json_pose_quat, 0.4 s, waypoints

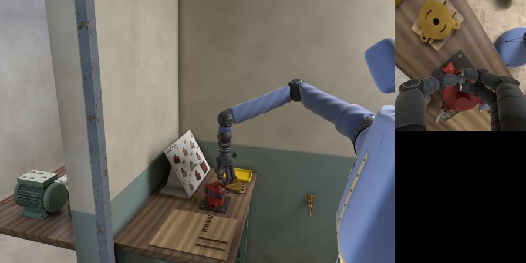R 713 -437 109, -4 3 -100, -80 60 5, 8, tips 0 -17 158, 15 14 160, -15 13 160. Base. Camera 295 1045 882, 35 -89 -30, -93 -37 1
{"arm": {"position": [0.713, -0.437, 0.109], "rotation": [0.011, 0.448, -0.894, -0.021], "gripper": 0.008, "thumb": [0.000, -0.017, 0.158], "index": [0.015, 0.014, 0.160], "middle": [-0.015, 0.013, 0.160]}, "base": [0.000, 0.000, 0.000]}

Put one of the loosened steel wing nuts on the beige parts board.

{"arm": {"position": [0.712, -0.436, 0.131], "rotation": [0.012, 0.480, -0.877, -0.022], "gripper": 0.000, "thumb": [0.000, -0.015, 0.157], "index": [0.015, 0.011, 0.159], "middle": [-0.015, 0.012, 0.159]}}
